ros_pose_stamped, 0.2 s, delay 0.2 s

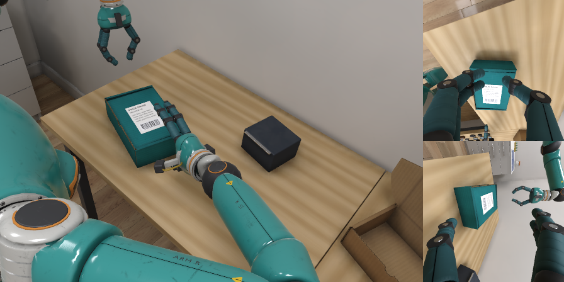R 398 -37 173, 14 92 -37, 5 36 93, 126, tips 0 -75 146, 12 74 147, -12 74 147. L 468 309 171, -2 -17 -98, 99 -14 1, 30, tips 0 24 145, 12 -23 147, -12 -23 146. Base. Camera 68 -528 768, 48 51 -71, 78 -62 8
right_pose: {position: {x: 0.3981, y: -0.0374, z: 0.1732}, orientation: {x: 0.060, y: 0.825, z: 0.561, w: 0.043}}
right_gripper: {position: 0.1261}
right_thumb: {thumb_x: 0.0000, thumb_y: -0.0747, thumb_z: 0.1458}
right_index: {index_x: 0.0115, index_y: 0.0743, index_z: 0.1468}
right_middle: {middle_x: -0.0115, middle_y: 0.0739, middle_z: 0.1466}
left_pose: {position: {x: 0.4681, y: 0.3092, z: 0.1711}, orientation: {x: 0.754, y: 0.651, z: -0.064, w: 0.060}}
left_gripper: {position: 0.0298}
left_thumb: {thumb_x: 0.0000, thumb_y: 0.0238, thumb_z: 0.1453}
left_index: {index_x: 0.0115, index_y: -0.0229, index_z: 0.1467}
left_middle: {middle_x: -0.0115, middle_y: -0.0232, middle_z: 0.1465}
base: {forward: 0.0000, left: 0.0000, turn_left: 0.000}

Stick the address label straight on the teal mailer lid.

right_pose: {position: {x: 0.3981, y: -0.0374, z: 0.1730}, orientation: {x: 0.060, y: 0.825, z: 0.561, w: 0.043}}
right_thumb: {thumb_x: 0.0000, thumb_y: -0.0757, thumb_z: 0.1460}
right_index: {index_x: 0.0115, index_y: 0.0737, index_z: 0.1472}
right_middle: {middle_x: -0.0115, middle_y: 0.0731, middle_z: 0.1466}
left_pose: {position: {x: 0.4643, y: 0.3239, z: 0.1772}, orientation: {x: 0.754, y: 0.651, z: -0.064, w: 0.060}}
left_gripper: {position: 0.0505}
left_thumb: {thumb_x: 0.0000, thumb_y: 0.0368, thumb_z: 0.1453}
left_index: {index_x: 0.0115, index_y: -0.0359, index_z: 0.1467}
left_middle: {middle_x: -0.0115, middle_y: -0.0357, middle_z: 0.1465}
base: {forward: -0.0001, left: 0.0001, turn_left: 0.000}
